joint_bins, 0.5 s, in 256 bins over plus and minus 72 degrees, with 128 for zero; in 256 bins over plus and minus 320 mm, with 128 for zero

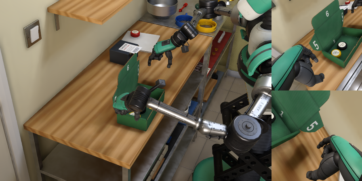R joints 82 50 -80 129 40 -89 69, 464 -112 957, 9 -13 -99, 99 9 8, 50, tips 15 2 125, 15 91 126, 6 43 74, -10 40 66, -21 39 60. L joints 62 65 -43 85 107 -73 -27, 536 301 993, -12 -25 -96, -72 69 -8, 22, tips 15 -21 124, 15 -73 125, 7 -43 74, -10 -40 66, -22 -39 60. Torso joints 249. Base. Camera 407 1335 1863, 9 -80 -59, -99 -13 2

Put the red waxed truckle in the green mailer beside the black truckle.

124 167 135 118 141 162 98 133 128 128 128 128 128 128 128 128 128 128 128 128 128 128 128 128 128 128 128 128 128 128 57 128 128 128 128 128 128 128 128 128 128 128 128 128 128 128 128 128 128 128
